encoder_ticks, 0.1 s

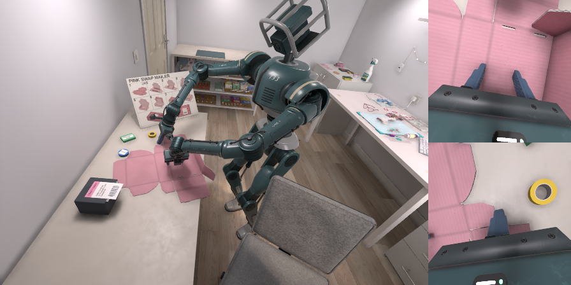R joints 81 22 -114 68 69 -47 59, 617 -140 835, 40 2 -91, 3 -100 0, 0. L joints 68 19 -87 56 100 -59 -62, 562 43 838, 0 -48 -88, -100 1 0, 59. Torso joints 441. Base. Camera 682 791 1551, -31 -73 -61, -94 32 10
2973,2293,754,2823,2838,1511,2725,0,2818,2259,1057,2687,3189,1378,1343,59,441,0,0,2048

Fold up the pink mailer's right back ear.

2980,2291,760,2826,2844,1501,2721,0,2809,2253,1052,2677,3185,1385,1338,60,441,0,0,2048
